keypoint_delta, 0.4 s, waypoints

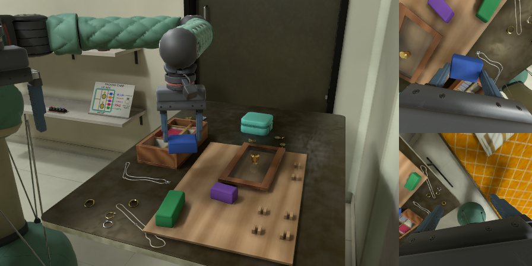R -299 195 475, 0 100 0, -72 0 -70, 110. L -45 328 774, 0 100 0, -100 0 -7, 68. Camera 441, 0 38 92, 100 1 0

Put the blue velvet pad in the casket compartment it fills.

R500500499500501501501501501 L460499558524499456474501542
